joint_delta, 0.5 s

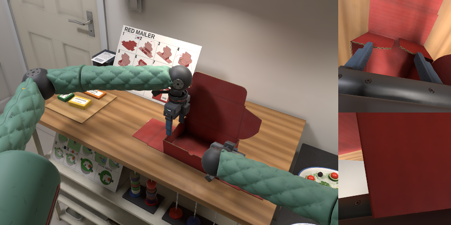R joints 114 46 -118 126 33 -69 99, 792 -159 61, 87 -1 -49, 1 100 0, 2. L joints 98 34 -86 100 99 -98 -24, 768 72 86, -3 0 -100, 100 -1 -3, 83. Torso joints 466. Base. Camera -3 -335 817, 69 39 -61, 52 -85 4

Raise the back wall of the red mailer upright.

R501501501499504501498514 L496503497510487510505501 B500500500
